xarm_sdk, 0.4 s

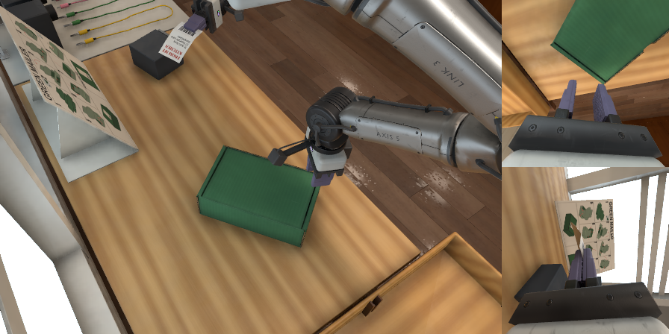R 54 -320 176, 82 55 -14, 12 8 99, 0. L -60 246 177, 0 0 -100, -19 -98 0, 30. Base. Camera 255 655 858, -22 -55 -80, -94 35 2
right.set_servo_cartesian([53.5, -320.4, 176.1, 98.3, -0.1, 124.1])
right.set_gripper_position(4)
left.set_servo_cartesian([-60.5, 245.9, 177.4, -179.9, 0.1, -11.2])
left.set_gripper_position(271)
base.move(0.0, 0.0, 0.0)

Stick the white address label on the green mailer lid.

right.set_servo_cartesian([43.6, -211.4, 175.2, 98.2, 0.0, 128.3])
right.set_gripper_position(0)
left.set_servo_cartesian([-60.7, 245.8, 177.5, -180.0, 0.1, -11.2])
base.move(-0.1, 0.1, 0.0)
